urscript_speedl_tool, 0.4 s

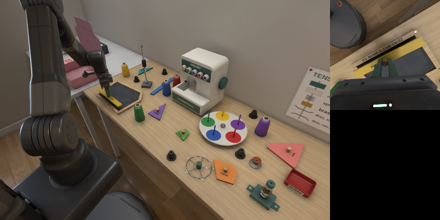R -367 643 901, 0 100 -1, -32 1 95, 17. Base. Camera 709, -3 66 75, 100 5 0

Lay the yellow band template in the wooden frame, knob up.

speedl(in_tool([0.000, 0.000, 0.053, 0.00, 0.00, 0.00]), a=5)
rq_move(255)
set_base([0.000, 0.000, 0.000])
